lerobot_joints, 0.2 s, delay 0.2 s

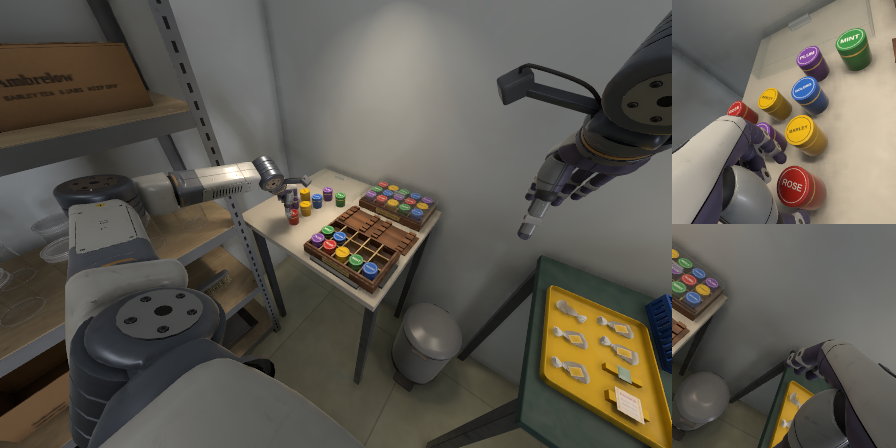R joints 117 21 -85 100 -99 93 -101, 519 -1 335, 0 0 -100, 100 0 0, 96, tips 15 -12 123, 21 106 124, 4 106 125, -13 107 122, -28 104 102. L joints 60 88 -70 94 60 -53 51, 512 591 60, 0 0 -100, -84 -54 0, 34, tips 15 -13 124, 15 -80 125, 7 -44 74, -10 -40 66, -21 -39 59. Torso joints 643. Base. Camera 115 54 543, 58 49 -65, 64 -77 0
{"right_j1.pos": 116.8, "right_j2.pos": 20.6, "right_j3.pos": -85.0, "right_j4.pos": 100.5, "right_j5.pos": -99.2, "right_j6.pos": 93.0, "right_j7.pos": -100.8, "right_grip.pos": 100, "right_thumb_x.pos": 15.0, "right_thumb_y.pos": -12.0, "right_thumb_z.pos": 123.1, "right_index_x.pos": 21.1, "right_index_y.pos": 105.6, "right_index_z.pos": 124.2, "right_middle_x.pos": 4.0, "right_middle_y.pos": 106.3, "right_middle_z.pos": 125.3, "right_ring_x.pos": -12.5, "right_ring_y.pos": 106.7, "right_ring_z.pos": 121.6, "right_little_x.pos": -28.1, "right_little_y.pos": 104.3, "right_little_z.pos": 102.2, "left_j1.pos": 60.0, "left_j2.pos": 87.7, "left_j3.pos": -70.2, "left_j4.pos": 94.3, "left_j5.pos": 60.0, "left_j6.pos": -53.4, "left_j7.pos": 50.8, "left_grip.pos": 35, "left_thumb_x.pos": 14.7, "left_thumb_y.pos": -13.3, "left_thumb_z.pos": 124.4, "left_index_x.pos": 14.9, "left_index_y.pos": -80.1, "left_index_z.pos": 125.3, "left_middle_x.pos": 6.6, "left_middle_y.pos": -43.8, "left_middle_z.pos": 73.7, "left_ring_x.pos": -9.7, "left_ring_y.pos": -40.4, "left_ring_z.pos": 66.1, "left_little_x.pos": -21.3, "left_little_y.pos": -38.8, "left_little_z.pos": 59.4, "t1.pos": 642.7, "forward.pos": 0.0, "left.pos": 0.0, "turn_left.pos": 0.0}

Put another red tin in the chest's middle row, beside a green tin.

{"right_j1.pos": 116.8, "right_j2.pos": 20.6, "right_j3.pos": -85.0, "right_j4.pos": 100.4, "right_j5.pos": -99.2, "right_j6.pos": 93.0, "right_j7.pos": -100.8, "right_grip.pos": 100, "right_thumb_x.pos": 14.9, "right_thumb_y.pos": -12.0, "right_thumb_z.pos": 123.1, "right_index_x.pos": 21.1, "right_index_y.pos": 105.6, "right_index_z.pos": 124.3, "right_middle_x.pos": 3.9, "right_middle_y.pos": 106.3, "right_middle_z.pos": 125.3, "right_ring_x.pos": -12.6, "right_ring_y.pos": 106.7, "right_ring_z.pos": 121.6, "right_little_x.pos": -28.2, "right_little_y.pos": 104.3, "right_little_z.pos": 102.2, "left_j1.pos": 58.8, "left_j2.pos": 87.2, "left_j3.pos": -70.9, "left_j4.pos": 94.0, "left_j5.pos": 58.5, "left_j6.pos": -52.2, "left_j7.pos": 52.8, "left_grip.pos": 35, "left_thumb_x.pos": 14.8, "left_thumb_y.pos": -13.4, "left_thumb_z.pos": 124.4, "left_index_x.pos": 14.9, "left_index_y.pos": -80.3, "left_index_z.pos": 125.1, "left_middle_x.pos": 6.6, "left_middle_y.pos": -43.7, "left_middle_z.pos": 73.4, "left_ring_x.pos": -9.7, "left_ring_y.pos": -40.4, "left_ring_z.pos": 66.2, "left_little_x.pos": -21.1, "left_little_y.pos": -38.9, "left_little_z.pos": 58.9, "t1.pos": 642.7, "forward.pos": 0.0, "left.pos": 0.0, "turn_left.pos": 0.0}
